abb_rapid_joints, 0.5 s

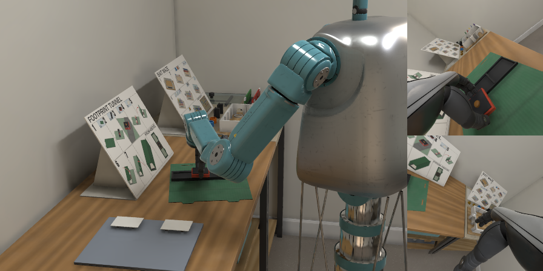R joints 24 43 -3 129 40 -100 28, 441 -316 252, 0 0 -100, 100 0 0, 96, tips 15 -12 123, 21 106 124, 4 106 125. L joints 31 23 -34 90 42 -63 -17, 510 130 56, 3 1 -100, -69 72 -2, 53, tips 15 -12 125, 21 -81 126, 4 -81 125. Torso joints 372. Base. Camera -674 1331 733, 66 -68 -32, -72 -69 -3
T_ROB_R: MoveAbsJ [24.3,43.1,-3.4,128.9,40.0,-100.2,27.9], vmax, fine, tool0;
T_ROB_R: g_MoveTo 96.0;
T_ROB_R: Set_thumb [15.0,-12.0,123.1];
T_ROB_R: Set_index [21.2,105.6,124.3];
T_ROB_R: Set_middle [4.0,106.3,125.3];
T_ROB_L: MoveAbsJ [30.6,23.2,-33.8,89.9,41.7,-62.5,-16.8], vmax, fine, tool0;
T_ROB_L: g_MoveTo 53.5;
T_ROB_L: Set_thumb [15.3,-12.3,124.5];
T_ROB_L: Set_index [21.3,-80.7,125.6];
T_ROB_L: Set_middle [3.8,-80.8,125.4];
Set_torso [371.7];
Set_base [0.0,0.0,0.0];

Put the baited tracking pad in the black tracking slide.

T_ROB_L: MoveAbsJ [36.9,12.2,-37.5,77.7,35.2,-59.8,-14.0], vmax, fine, tool0;
T_ROB_L: g_MoveTo 38.5;
T_ROB_L: Set_thumb [15.4,-22.8,123.6];
T_ROB_L: Set_index [21.2,-74.5,125.2];
T_ROB_L: Set_middle [3.9,-75.3,124.4];
Set_base [-0.3,0.1,0.0];
